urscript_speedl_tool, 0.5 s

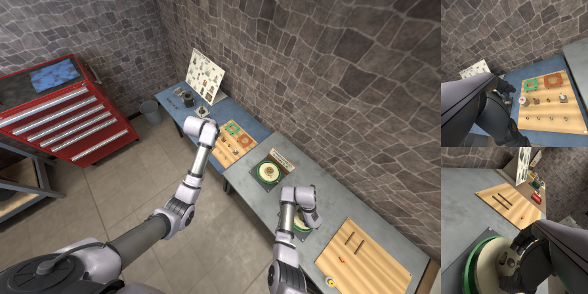R 437 836 46, -1 100 -1, 65 0 -76, 48, tips 15 11 124, 23 74 125, 5 73 125, -12 43 56, -28 40 51. L -48 654 431, 0 100 0, -36 0 -93, 96, tips 15 12 123, 26 -105 124, 5 -106 125, -16 -106 122, -40 -102 103. Base. Camera 897, 0 88 48, 100 0 0

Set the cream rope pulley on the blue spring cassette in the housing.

speedl(in_tool([0.001, 0.000, 0.018, 0.00, 0.00, 0.00]), a=5) # right
rq_move(116) # right
set_thumb([-0.004, -0.059, 0.008]) # right
set_index([0.002, 0.033, 0.006]) # right
set_middle([0.000, 0.029, 0.007]) # right
set_ring([0.000, 0.000, 0.000]) # right
set_little([0.000, 0.000, 0.000]) # right
speedl(in_tool([0.000, 0.000, 0.000, 0.00, 0.00, 0.00]), a=5) # left
rq_move(0) # left
set_thumb([0.000, 0.000, 0.000]) # left
set_index([0.000, 0.000, 0.000]) # left
set_middle([0.000, 0.000, 0.000]) # left
set_ring([0.000, 0.000, 0.000]) # left
set_little([0.000, 0.000, 0.000]) # left
set_base([0.000, 0.000, 0.000])
